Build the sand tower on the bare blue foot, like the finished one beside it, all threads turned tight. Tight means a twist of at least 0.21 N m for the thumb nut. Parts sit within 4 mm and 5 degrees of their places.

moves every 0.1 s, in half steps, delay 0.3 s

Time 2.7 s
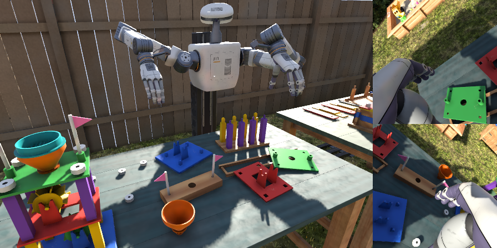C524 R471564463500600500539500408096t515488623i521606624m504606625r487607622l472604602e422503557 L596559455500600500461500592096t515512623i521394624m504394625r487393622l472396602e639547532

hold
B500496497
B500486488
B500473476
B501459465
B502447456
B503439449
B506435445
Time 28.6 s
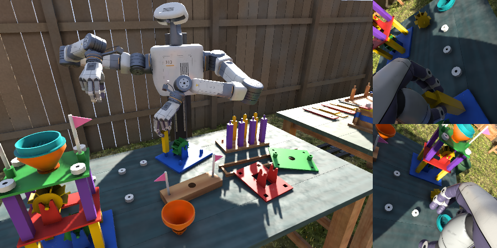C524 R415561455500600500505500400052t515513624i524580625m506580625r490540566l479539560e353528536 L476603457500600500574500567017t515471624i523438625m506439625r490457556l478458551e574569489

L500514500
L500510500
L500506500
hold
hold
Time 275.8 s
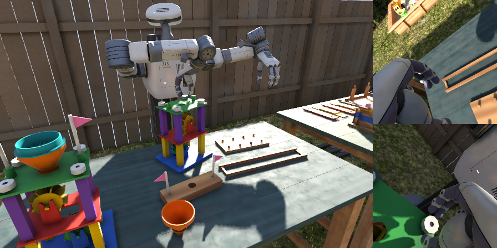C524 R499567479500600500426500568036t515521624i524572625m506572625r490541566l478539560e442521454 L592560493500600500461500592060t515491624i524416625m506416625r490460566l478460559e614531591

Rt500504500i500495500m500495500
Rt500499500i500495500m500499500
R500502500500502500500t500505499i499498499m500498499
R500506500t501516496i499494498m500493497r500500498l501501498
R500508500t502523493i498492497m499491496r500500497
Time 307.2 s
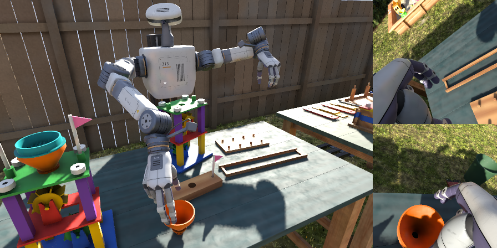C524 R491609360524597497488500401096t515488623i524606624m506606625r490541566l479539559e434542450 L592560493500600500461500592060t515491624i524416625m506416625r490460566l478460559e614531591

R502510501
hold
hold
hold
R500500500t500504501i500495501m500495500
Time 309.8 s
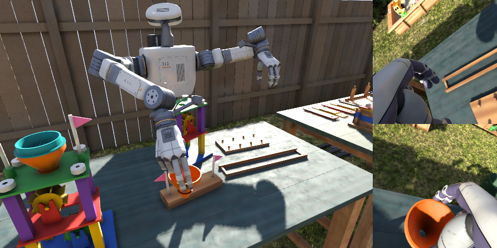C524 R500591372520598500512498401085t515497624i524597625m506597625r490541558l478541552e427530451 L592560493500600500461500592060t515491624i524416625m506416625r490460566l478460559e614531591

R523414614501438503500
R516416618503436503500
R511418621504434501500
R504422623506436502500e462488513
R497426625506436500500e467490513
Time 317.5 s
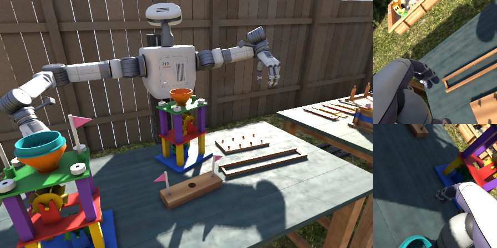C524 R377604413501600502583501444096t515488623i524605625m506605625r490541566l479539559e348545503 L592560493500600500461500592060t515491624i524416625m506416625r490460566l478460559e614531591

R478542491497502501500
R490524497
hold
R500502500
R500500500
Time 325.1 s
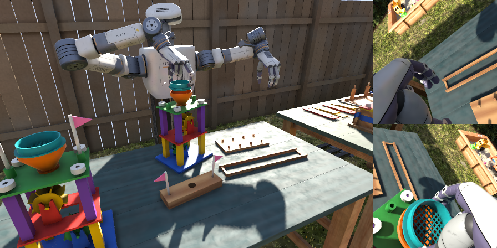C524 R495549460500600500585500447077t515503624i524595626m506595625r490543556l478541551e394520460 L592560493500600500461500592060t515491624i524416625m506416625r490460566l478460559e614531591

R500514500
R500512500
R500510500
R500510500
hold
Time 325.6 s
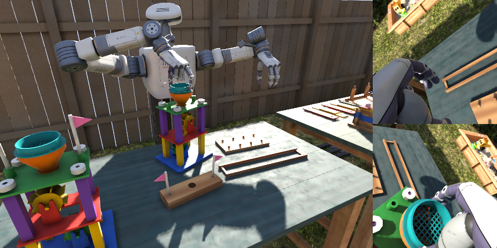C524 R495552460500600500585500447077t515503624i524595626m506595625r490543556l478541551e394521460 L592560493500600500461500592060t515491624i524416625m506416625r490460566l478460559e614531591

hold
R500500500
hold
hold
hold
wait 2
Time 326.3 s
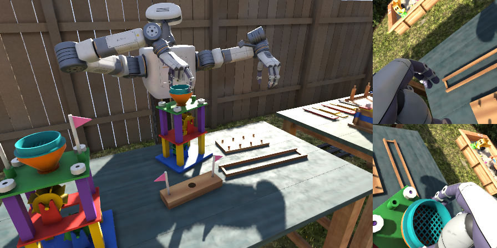C524 R495554460500600500585500447077t515503624i524595626m506595625r490543556l478541551e393522459 L592560493500600500461500592060t515491624i524416625m506416625r490460566l478460559e614531591

Rt500512500i499494500m500493500
R500498500t500503500i500499500m500498500
R500494500t500498500i500502500m500502500
R500488500t500497500i500503501m500504500
R501470498t500493500i500507500m500507500r500500501l500500501
R499454491500502500500t500489499i500508499m500509500r500498504l500500503
R492452464500508500500i500503499m500504500r500499504l500499503
R484466430500512500500t500496500r500498506l501498505
R476500401503518499500r500499505l500499503
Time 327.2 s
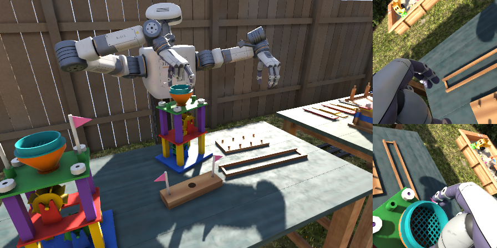C524 R495550459500600500585500447089t515497624i524601626m506601625r490543556l478541551e394521460 L592560493500600500461500592060t515491624i524416625m506416625r490460566l478460559e614531591

R471532384503522499500i500503499r500500504l500500503
R471558382503526499500r500500502l500500502e481530500
R473566383501526498500r500500502
R474572387501528498500i500504499l501500501
R475578392501528498500l501500501
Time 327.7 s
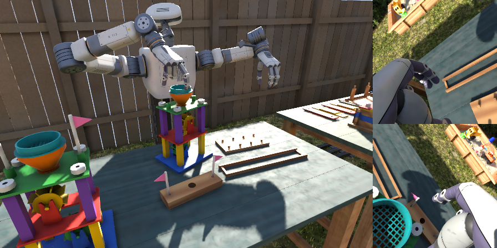C524 R491548440501600502577500436095t514491624i524599626m506603625r490541564l478540557e392523460 L592560493500600500461500592060t515491624i524416625m506416625r490460566l478460559e614531591

R474580396501530498500r500500501
R476586396501530498500
R477588399502528501500l500499501
R480590404502524501500e521530488
R480588414500520500500e520526489
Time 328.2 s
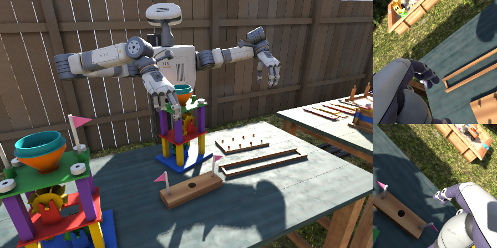C524 R484566413503600503560501420096t515491624i524603625m506603625r490540566l479540559e391531459 L592560493500600500461500592060t515491624i524416625m506416625r490460566l478460559e614531591

R483584426501518498500
R488574444
R492562458498506499500
R496550474
R498536487
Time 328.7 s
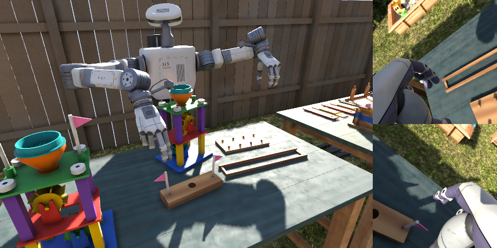C524 R479588392504600505544503410096t514491624i524603625m506603625r490540566l479539560e396539456 L592560493500600500461500592060t515491624i524416625m506416625r490460566l478460559e614532591

R499520496
hold
hold
hold
hold
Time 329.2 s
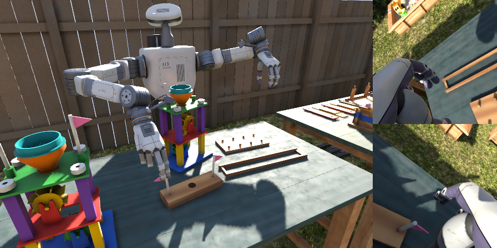C524 R478597387504600504543502410096t514491624i524603625m506603625r490540566l479539560e398544455 L592560493500600500461500592060t515491624i524416625m506416625r490460566l478460559e614532591

R498500499501494498500t500507500i500495500m500494500
R497502501501486496500t500513500i500489500m500488500
R497504501t500512500i500489500m500488500
R499508502t500511500i500490500m500488500
R502518501t500514500i500489500m500488500
R502530501t500514500i500489500m500488500
R502540501t500512500i500489500m500488500
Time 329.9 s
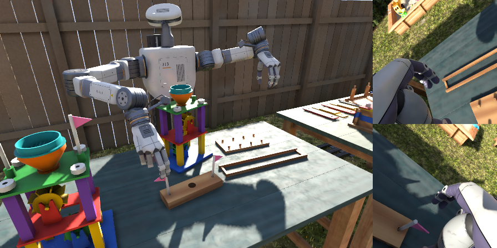C524 R478598387505600504548501412073t515503624i524592626m506592625r490540566l479539560e397545455 L592560493500600500461500592060t515491624i524416625m506416625r490460566l478460559e614532591

R501544503t500510500i500488500m500488500e502514501
R501536503t500509500i500488500m500488500e502510501
R502522501t501500500i500498500m500499500e502506501
R502512501t501506499i500496499m500496499r500500499l500500499e503502499
Rt501500500m500498500r499500500l501500500
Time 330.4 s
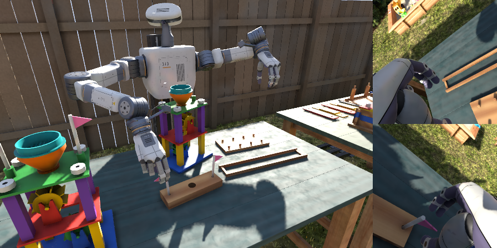C524 R478606387505600505548502412037t515521624i524574626m506572625r490540566l479539560e397548455 L592560493500600500461500592060t515491624i524416625m506416625r490460566l478460559e614532591

Rt500507499i500494499m500494499r500500499l500500499
Rt500502500i500497500m500498500r500500501l500500501
Rt500504499i500499500m500498499r500500499l500501500
Rt500502501i500497501m500496501r500500501l500500501
R500502500
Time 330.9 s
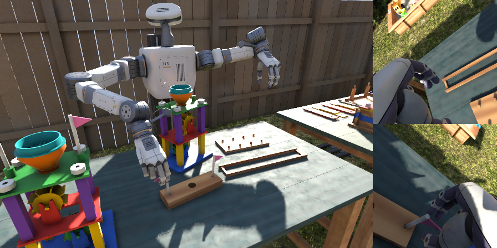C524 R479608387505600504548501412024t515527624i524567625m506566625r490540566l479539559e398548455 L592560493500600500461500592060t515491624i524416625m506416625r490460566l478460559e614531591

Rt499502500i500496500m500496500
R500502500t499505500i500494500m500494500
Rt500505500i500494500
Rt500504500i500495500m500495500
Rt500505500i500494500m500494500
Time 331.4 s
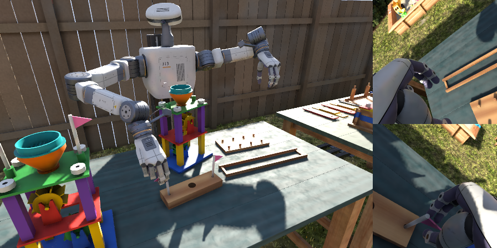C524 R479608387505600504548501412016t515531624i524563625m506561625r490540567l478539560e398548455 L592560493500600500461500592060t515491624i524416625m506416625r490460566l478460559e614531591

Rt500505500i500494500m500495500
Ri500494500m500495500
Rt500502500m500499500
Rt501505498i499497498m500498498r500500499l501500499
Rt501510496i499497498m500496497r500500497l501500497
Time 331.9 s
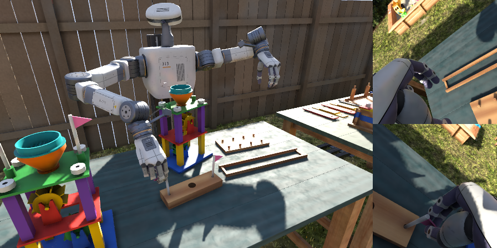C524 R479608387505600504548501412001t515537625i524554626m506553626r490540567l478539560e398548455 L592560493500600500461500592060t515491624i524416625m506416625r490460566l478460559e614531591

Rt501513496i499496498m500494497
Rt501511496r500500497l501500497
Ri498494498r500500497l501500497
Rr500500497
Rr500500497l500500498
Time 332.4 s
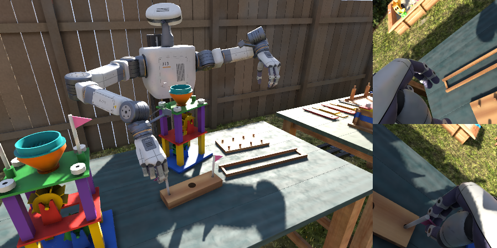C524 R479608387505600504548501412000t515539624i524553626m506552625r490540564l479539557e398548455 L592560493500600500461500592060t515491624i524416625m506416625r490460566l478460559e614531591

Ri499495498r500500497l500500498
hold
R500498500r500501497l500501498
R500490500
R500482500
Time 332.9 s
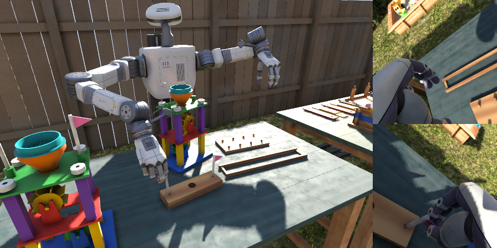C524 R479608387505600504548501412000t515538624i524552626m507552625r491540559l479539554e398548455 L592560493500600500461500592060t515491624i524416625m506416625r490460566l478460559e614531591

R498474499r499501499l500501499
R498470499
R498454499
R499436502t501511496r500502499l500501499
R496410511497496501500
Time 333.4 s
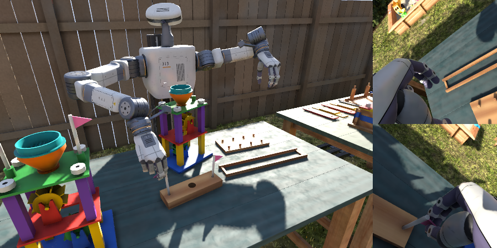C524 R478605387505600504548501412000t515538624i524552625m507552625r490541557l479540552e397547455 L592560493500600500461500592060t515491624i524416625m506416625r490460566l478460559e614531591

R492394527497494501500e478452510
R490384547497490501500
R488380565499490502500
R490386579499488504500
R494390586499488504500
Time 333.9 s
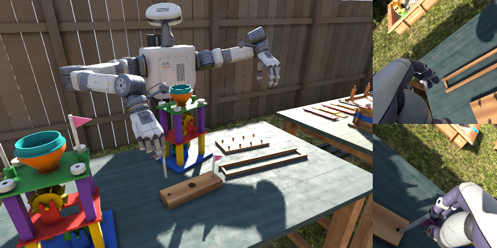C524 R477585390505600503550500414000t515539624i524552625m507552625r490543556l478542551e395541456 L592560493500600500461500592060t515491624i524416625m506416625r490460566l478460559e614531591

R498396594499486504500
R499400598499486504500e477458520
R504402604499486504500e484456518
R507408605499488502500e491456516
R512420602499490502500
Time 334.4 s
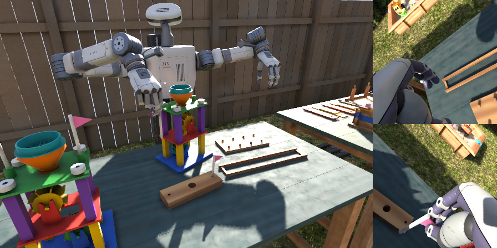C524 R476558410502600501559500419000t515539624i524552625m507552625r490543556l478542551e387531461 L592560493500600500461500592060t515491624i524416625m506416625r490460566l478460559e614531591

R514434596499492502500
R518450585
R515468572
R513490552
R509506532
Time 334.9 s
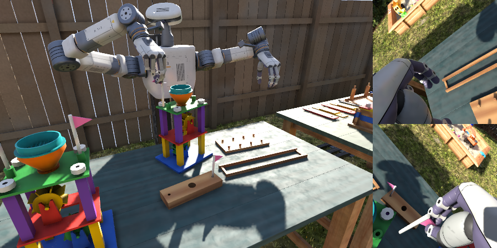C524 R478539435500600499566499425000t515539624i524552625m507552625r490543556l478542551e384521465 L592560493500600500461500592060t515491624i524416625m506416625r490460566l478460559e614531591

R504510514
hold
hold
hold
R500506500497496495500
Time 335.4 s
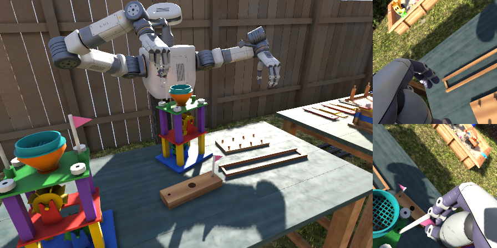C524 R480537444500600500566500425000t515539624i524552625m507552625r490543556l478542551e386518465 L592560493500600500461500592060t515491624i524416625m506416625r490460566l478460559e614531591

R500512500492492491500
R500510500492492491500
hold
hold
hold
hold
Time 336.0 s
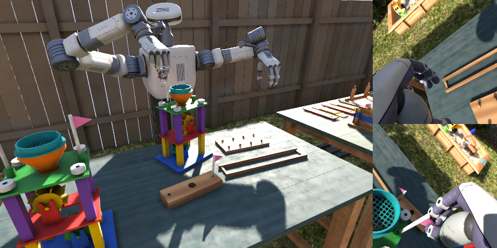C524 R480538444504600496569494428000t515539624i524552625m507552625r490543556l478542551e383521466 L592560493500600500461500592060t515491624i524416625m506416625r490460566l478460559e614531591

R498502499
R497504501
R497508501
R500510500
R500512500
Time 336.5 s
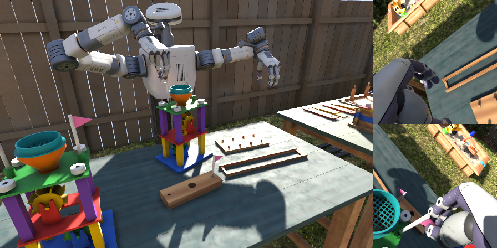C524 R480539444505600496569494428000t515539624i524552625m507552625r490543556l478542551e383521466 L592560493500600500461500592060t515491624i524416625m506416625r490460566l478460559e614531591

R500514500497500501500
R498514499t502510497m499494497
R500514500500500500500
R500512500
R500512500
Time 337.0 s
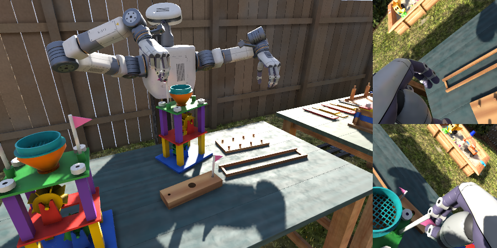C524 R480541444504600496569494428000t515539624i524552625m507552625r490543556l478542551e382522466 L592560493500600500461500592060t515491624i524416625m506416625r490460566l478460559e614531591

R500512500
R500512500e497498503
R500512500
R500510500
hold
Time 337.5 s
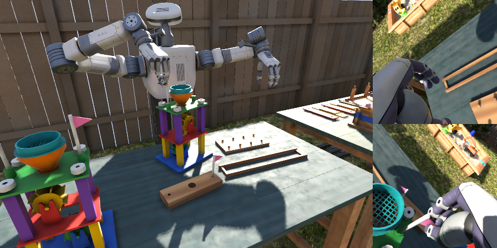C524 R480544444504600496569494428000t515538624i524552625m506552625r490543556l478542551e381524466 L592560493500600500461500592060t515491624i524416625m506416625r490460566l478460559e614531591

R500504500
hold
hold
R500500500
hold
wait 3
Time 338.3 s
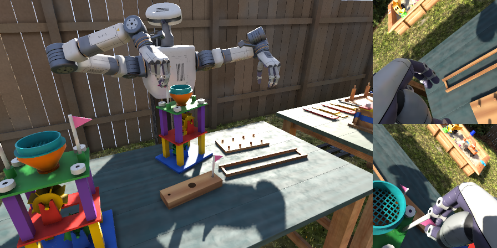C524 R480546444504600495569494428000t515538624i524552625m506552625r490543556l478542551e381524466 L592560493500600500461500592060t515491624i524416625m506416625r490460566l478460559e614531591

hold
Rt501507498i500498499m500497498 L490484486499500502500t500491500i500509500m500510500
R500498500t500501500i500499500m500499500 L478470470499498504500t500488500i500512500m500512500
R500494500t500498500i500502500m500502500 L456474445496498505500t500489500i500512500m500512500
R498488499t500496500i500503500m500504500 L438492422496498507500t500490500i500511500m500507500
R500474500t500492499i500511500m500510499r500499501l500499501 L423512403495498509500t500492500i500506500m500505500
R496456499t500491500m500511500r500499502l501497503 L417524395495496511500t500497500i500504500m500505500e484462388
R479444494500506500500t500495500r500498506l500499504 L415536394492496512500m500501500e478472389
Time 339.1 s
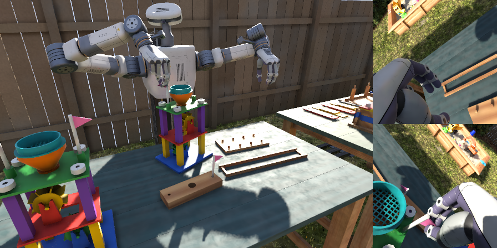C524 R480546444504600496569494428001t515537624i524553626m506553626r490543556l478542551e381523466 L588556488498600499460500592039t515481624i524427626m506427625r490460566l478460559e614527585

R459444485502514501500r500499504l500499503 L417542395491494514500t500496499i499503499m500503499e472484389
R430480470504522501500l500500505 L417548397491494514500t500499500i500501500m500501500e469498390
R410522460505530504500r500498503 L417550395491494514500t500496499i500502499m500503499e463506390
R401560455505534504500r500498503l501500504 L417556395491496514500t500500501i500499500m500500501e458516393
R406574460505534504500r500499503 L419560397491496514500e454526398
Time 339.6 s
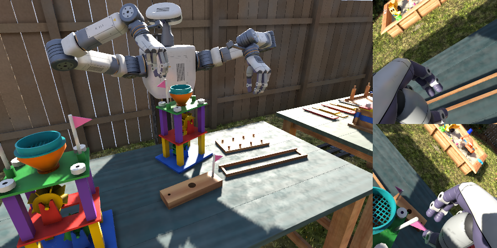C524 R476535443504600496566494425020t515529624i524564626m506564625r490541561l478540554e380520467 L569562463489599494457501590026t515474624i524434625m506433625r490460566l478460559e610520558

R420576469503530503500r500500502 L422564401491496514500t500501500m500499500e449534401
R434570476503524503500 L427566404491494514500e447538408
R448562484501514503500r500501501 L433570412494494513500e444544416
R460554488r500501501 L439572420495496511500e447544429
R473544492 L451568437495498509500
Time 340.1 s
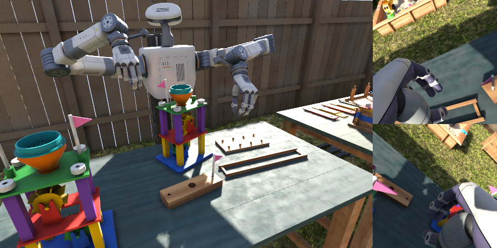C524 R454547434501600499545499410021t515529624i524564626m506565625r490539564l479539559e367529476 L548576438477597487454501589024t515472625i523434625m506434626r490460566l478460559e599524532

R485532495 L465560451494498506500
R496516501 L482550471
R499506502 L492540485497498501500
L497522495
hold
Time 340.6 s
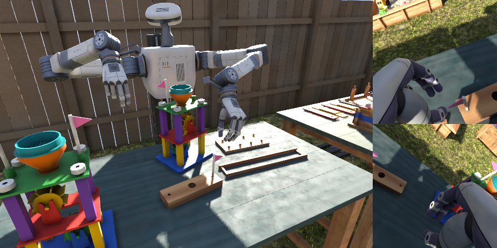C524 R445560431500600500539500408021t515529624i524564626m506565625r490540566l479539559e361535482 L534592420469594483451500587024t515473624i523434625m506434625r490460566l478460559e587534515

hold
hold
L495516496502500501500t500496500i500504500m500504500
L490534493503500503500
L484546491t500496500i500504500m500504500
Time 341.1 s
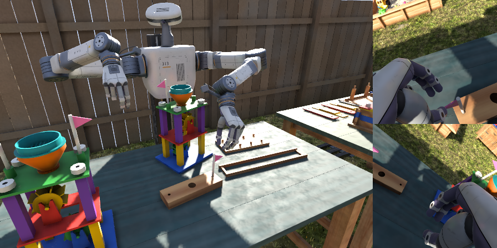C524 R445560431500600500539500408021t515529624i524564626m506565625r490540566l479539559e360535483 L532597418469593482451501587024t515473624i523434625m506434625r490460566l478460559e586538513

L486544491t500496500i500504500m500504500
L487536494i500504500m500504500e486516490
L490524497t500497500i500504500m500504500e490508493
L494510498t500497500i500504500m500504500
Lt500496500i500504500m500504500
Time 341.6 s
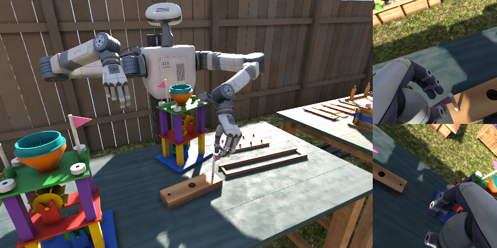C524 R445560431500600500539500408021t515529624i524564626m506565625r490540566l479539559e360535482 L530605416468593483451498587013t515467624i523440625m506439625r490460566l478460559e583543511

Lt500496500i500504500m500504500
Lt500496500i500505500m500505500
Lt500496500i500505500m500505500
Lt500499500i500501500m500500499
L500502500t500494498i499501499m500501499r500500499
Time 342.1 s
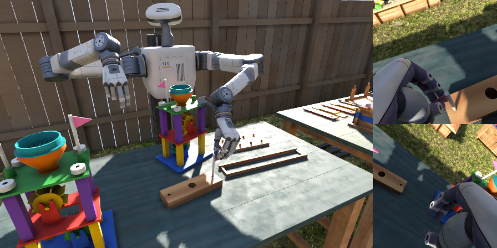C524 R445560431500600500539500408021t515529624i524564626m506565625r490540566l479539559e360535482 L529608416468593483451499587002t515462624i524445625m506445625r490460566l478460559e582544510

Lt501489496i499503498m500503498r500500497l501500497
Lt501489496i499504498m500505498
Lt501489496i499506498m499506497r500500497
L500500500r500500497l500500498
L500494500l500500498
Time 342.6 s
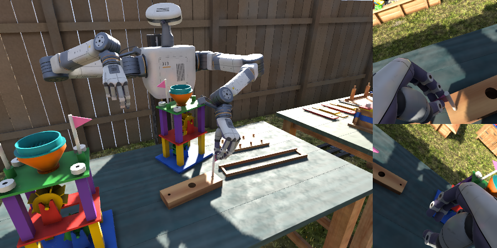C524 R445560431500600500539500408021t515529624i524564626m506565625r490540566l479539559e360535482 L529608416468593483451499587000t515461624i524447625m506446625r490460564l479460558e582544510

L502486501r500500497l500499498
L502478501
L502472501r500499497l500499498
L502460501
L504444501
